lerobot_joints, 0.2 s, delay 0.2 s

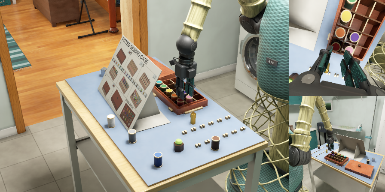R joints 153 -6 6 126 4 -26 102, 585 -149 111, 0 -1 -100, -99 12 0, 35. Torso joints 605. Base. Camera 1631 1027 1032, -49 -70 -51, -81 59 -3
{"j1.pos": 152.9, "j2.pos": -5.8, "j3.pos": 6.2, "j4.pos": 126.1, "j5.pos": 3.6, "j6.pos": -26.3, "j7.pos": 101.6, "grip.pos": 31, "t1.pos": 605.1, "forward.pos": 0.0, "left.pos": 0.0, "turn_left.pos": 0.0}

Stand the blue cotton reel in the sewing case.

{"j1.pos": 149.2, "j2.pos": -10.4, "j3.pos": 10.0, "j4.pos": 115.6, "j5.pos": 6.0, "j6.pos": -32.4, "j7.pos": 103.2, "grip.pos": 31, "t1.pos": 605.4, "forward.pos": -0.1, "left.pos": 0.0, "turn_left.pos": 0.0}
